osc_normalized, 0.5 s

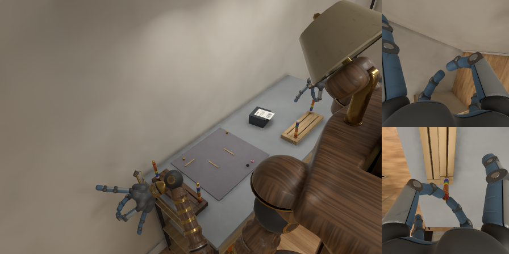R 461 -866 994, 0 0 -100, 70 -72 0, 12, tips 0 -16 162, 116 0 177, 0 15 162, -127 0 172. L 646 508 1066, 43 83 -36, 79 -54 -28, 12, tips 0 16 163, 144 0 159, 0 -16 163, -143 0 160. Base. Camera -98 653 2023, 60 -49 -63, -69 -72 -10

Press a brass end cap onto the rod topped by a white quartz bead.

[0.000, 0.000, 0.000, 0.000, 0.000, 0.000, -0.88, 0.000, -0.580, 0.126, -0.034, 0.000, 0.008, 0.003, 0.569, 0.145, 0.109, 0.000, 0.045, 0.000, 0.000, 0.000, 0.000, 0.000, 0.000, 0.88, 0.000, 0.000, 0.000, 0.000, 0.000, 0.000, 0.000, 0.000, 0.000, 0.000, 0.000, 0.000, 0.000, 0.000, 0.000]
